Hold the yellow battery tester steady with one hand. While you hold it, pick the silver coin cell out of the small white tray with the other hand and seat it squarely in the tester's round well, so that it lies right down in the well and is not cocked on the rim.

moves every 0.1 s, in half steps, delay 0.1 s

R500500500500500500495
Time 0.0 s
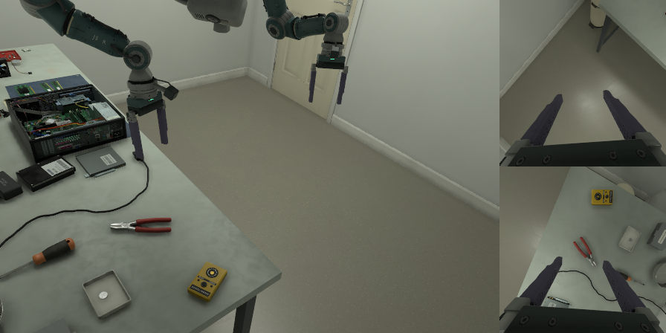C536 R452638447511599488449495414080e397551456 L575627517503597475400505504080e537584571

R499494494498504500500 L492494489498502502500
R495486483496510501490 L480486471493504503500
R489472464494518501500 L461476441489506504500
R488460449492526501486 L443466414485508508500
R485452441488532500500 L433458398480510509500
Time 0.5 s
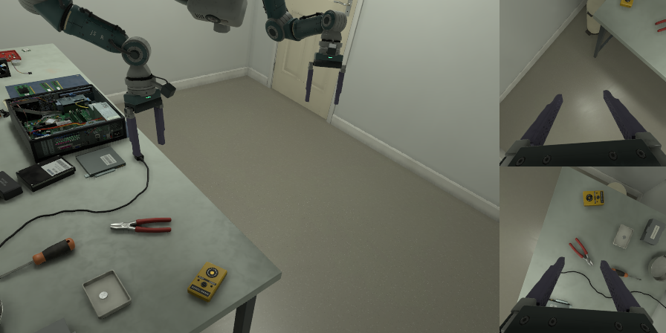C536 R451634442509598484441492420066e396549455 L569623509500595470400503507080e536585568

R483450439488534500495 L430456394478512509500
R481450438488534500500 L428456393478512509500
R483450439486532498495 L430456394478512509500e489502440
R483450441486532498500 L429456396478512509500
R481450438485532496494 L429454396476512508500
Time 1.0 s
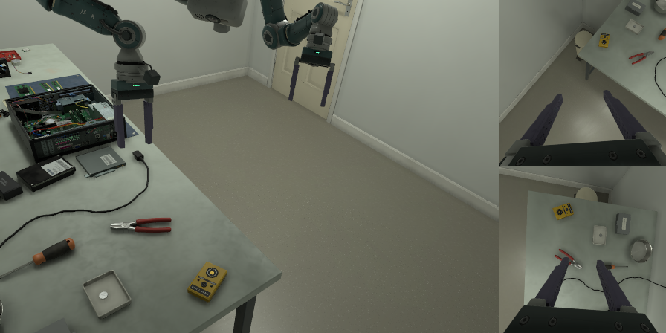C536 R446621426504596471420485442054e396539452 L551612481490588454402497517080e533587552

R481450438485532496500 L429454396476510508500
R481450438485532496495 L430456394476510508500
R483448439485532494500 L430456394477510506500
R483450439485532494495 L429454396477510506500
R481448438483532493500 L429454396477510506500e478480444
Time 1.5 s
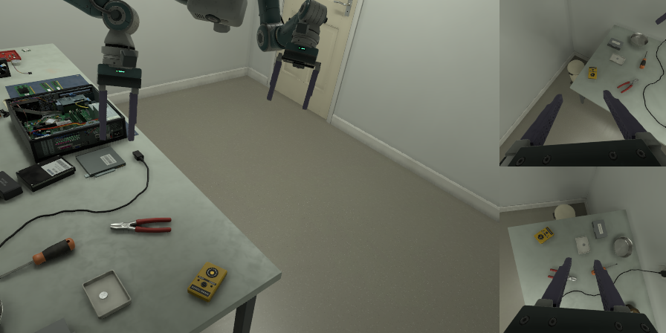C536 R442607410498591458406484470039e395531451 L532600454479576439404495528080e527585535

R483450441483530491495 L431456396475510506500e480478448
R481450440483530491500 L431458396475508506500e476474448
R481448438481530491495 L429456396475508506500e486468449
R483448441481530489500 L431456398477508506500e502462452
R483448441481530489500 L431456396477508506500e516456450
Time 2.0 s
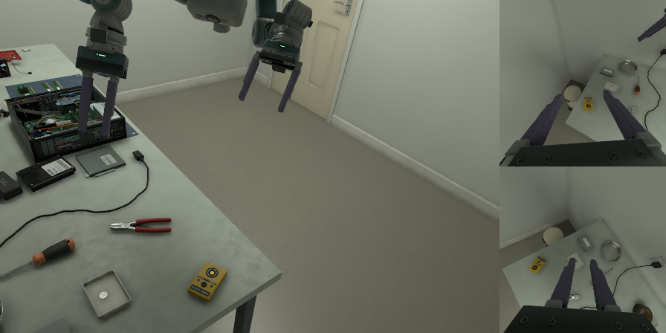C536 R437594394491584446401489499028e395528451 L514589427469561427407497537080e522578521

R484454445483526489500 L438460405477508506500e520452452
R487462453485522492500 L449466423479506505500e514454460
R489470466487516494500 L464476444485504504500e509460469
R491480478491510494500 L476484460490502502500e508468477
R496488487494506497500 L490492476e506480487
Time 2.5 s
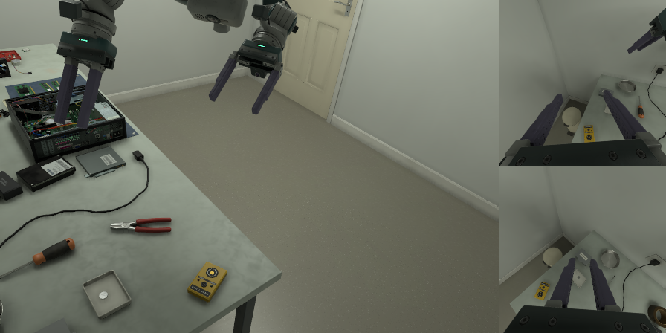C536 R434584382486577438402499520028e396532451 L500580406462547420410500543080e525566509

R499496494
hold
L502500500
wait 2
R500504500 L500504500
R500510500e500506500 L500510500e500510502
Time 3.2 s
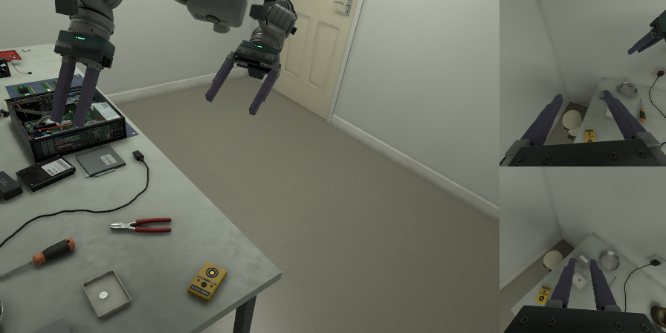C536 R433583381486577437402500522028e396532450 L499579404462546419409500542080e526563507

R500518500e500514500 L500518500e500520500
R500522500e498524502 L500524500e500526500
R500530502e498530502 L500528500e500530500
R500538502e500536500 L500536500e500536500
R500542500e500542500 L500544500e500542500
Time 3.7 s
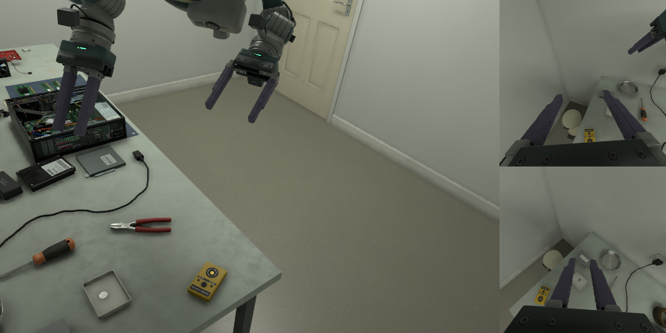C536 R433588381486577437402500522028e396537451 L499584404462546419409500542080e526568507

R500548498e500546500 L500550500e500546502
R500554500e500548500 L500554500e500546502
R500550500e500546500 L500550500e500546502
R500550500e500548500 L500550500e500548502
R500544500e500546500 L500546500e500548500
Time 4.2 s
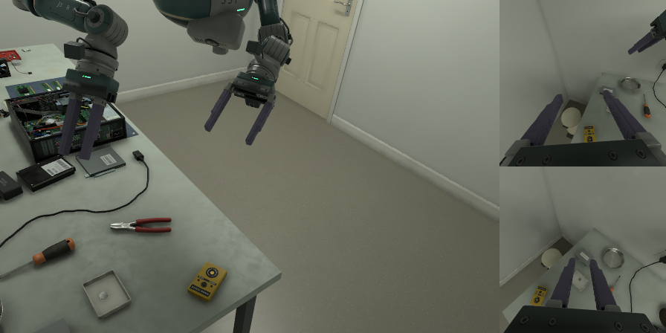C536 R433601381486577437402500522028e396549450 L499597404462546419409500542080e526580507

R500544500e500546500 L500546500e500546500
R500546500e500546500 L500544500e500546500
R500546500e500546500 L500544500e500546500
R500548500e500548500 L500548500e500548502
R500546500e500546500 L500546500e500546500
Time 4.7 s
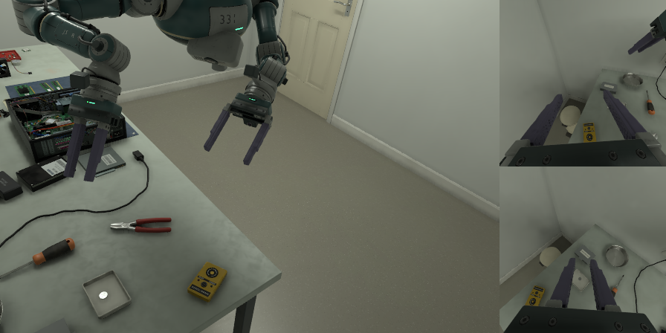C536 R433613381486577437402500522028e396561450 L499609404462546419409500542080e526592507

R500544500e500544500 L500544500e500546500
R500546500e500546500 L500546500e500546500
R500548500e500546500 L500548500e500546502
R500546500e500546500 L500546500e500546500
R500546500e500546500 L500546500e500546500
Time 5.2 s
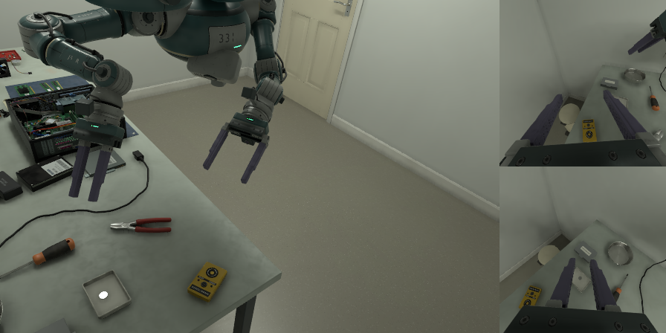C536 R433625381486577437402500522028e396573450 L499622404462546419409500542080e526604507

R500544500e500546500 L500544500e500546500
R500546500e500546500 L500546500e500546500
R500548500e500546500 L500548500e500546500
R500546500e500544500 L500546500e500544500
R500540500e500542500 L500542500e500544500
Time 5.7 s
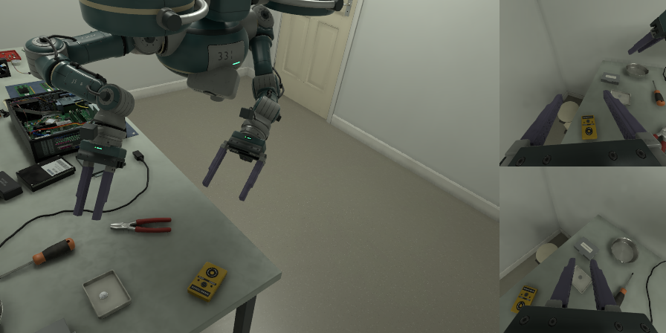C536 R433637381486577437402500522028e396585450 L499634404462546419409500542080e526616507

R500544500e500544500 L500544500e500546500
R500546500e500546500 L500546500e500546500
R500548500e500548500 L500546500e500546500
R500546500e500546500 L500546500e500546500
R500546500e500546500 L500546500e500546500
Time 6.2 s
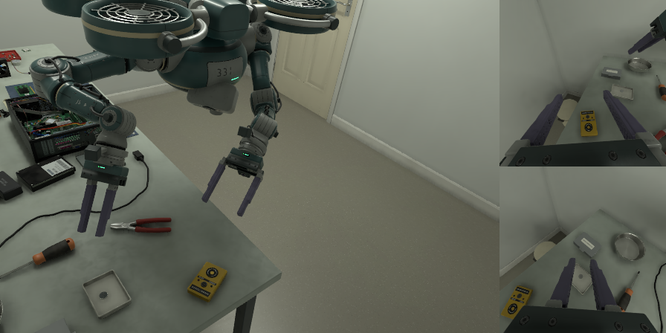C536 R433649381486577437402500522028e396597450 L499646404462546419409500542080e526628507

R500544500e500546500 L500546500e500546500
R500544500e500546500 L500542500e500544500
R500546500e500546500 L500544500e500544500
R500544500e500544500 L500544500e502544500
R500542500e500542500 L500544500e502544500
